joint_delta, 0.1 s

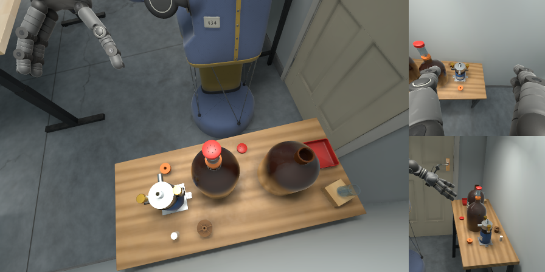R joints 18 120 31 143 -64 3 -116, 557 -370 471, 86 0 -51, 7 -99 11, 152, tips 0 -92 177, 15 90 178, -15 90 178. Torso joints 467. Base. Camera 874 -77 753, -39 -6 -92, 5 99 -9

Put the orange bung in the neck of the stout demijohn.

R505493495497494508492500t500506500i500494500m500494500 B500500500
